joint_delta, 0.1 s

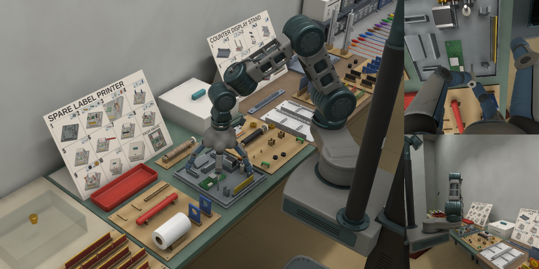R joints 45 -100 22 110 0 47 -71, 387 187 102, 0 0 -100, -60 80 0, 9, tips 0 -14 156, 97 0 155, 0 14 157, -98 0 155. Torso joints 578. Base. Camera -374 1217 1130, 51 -64 -58, -77 -64 2

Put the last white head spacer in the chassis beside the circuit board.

R500500505502500492500491t500510495i500500500m500483490 B500500500
